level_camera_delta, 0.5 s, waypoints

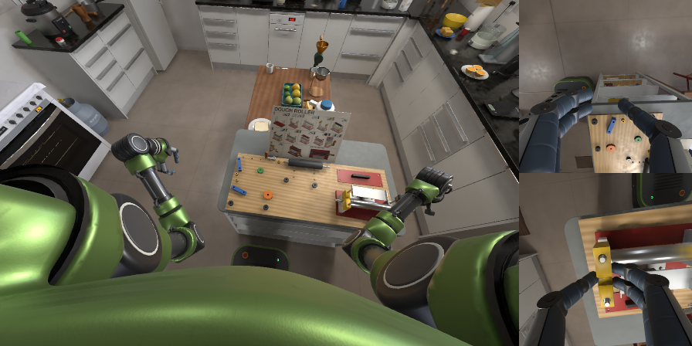R 658 761 244, -3 100 0, -98 -2 17, 15, tips 0 -17 145, 12 15 146, -12 15 146. L -382 664 390, 0 100 0, 27 0 96, 35, tips 0 26 145, 12 -26 146, -12 -26 146. Base. Head 8 62. Camera 1825, 0 88 47, 100 0 0

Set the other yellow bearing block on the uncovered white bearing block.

R500545500500500500486t500512496i500490496m500490496 L500500500500500500499t500500500i500500500m500501500 B500500500
